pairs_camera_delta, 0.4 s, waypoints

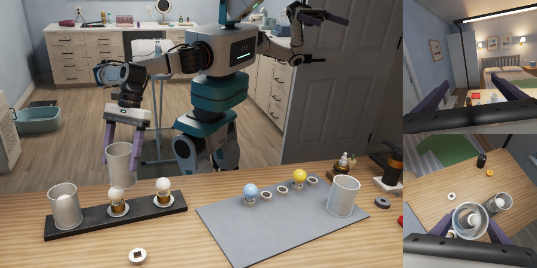R -236 85 916, -18 98 8, -92 -20 34, 81. L 523 -446 1266, 35 51 -78, -93 13 -33, 128. Base. Camera 735, 2 -88 -48

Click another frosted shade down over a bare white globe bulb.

R: position x=-33 y=+7 z=+18 rotation rx=-0.2 ry=+4.1 rz=+2.3 grip=-11 | L: position x=+0 y=+0 z=+0 | base forward=+0 left=+0 turn_left=+0.0
